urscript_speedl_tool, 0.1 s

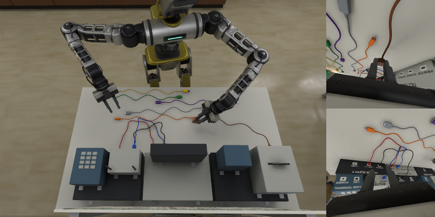R -258 881 435, 31 81 -50, 85 0 52, 33. L 187 994 415, -55 82 -14, 24 -1 -97, 17. Base. Camera 1864, -1 90 44, 100 1 0

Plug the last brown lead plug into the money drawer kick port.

speedl(in_tool([0.000, 0.000, 0.000, 0.00, 0.00, 0.00]), a=5) # right
rq_move(179) # right
speedl(in_tool([0.063, 0.136, -0.121, -0.73, 0.02, -1.01]), a=5) # left
rq_move(255) # left
set_base([0.000, 0.000, 0.00])
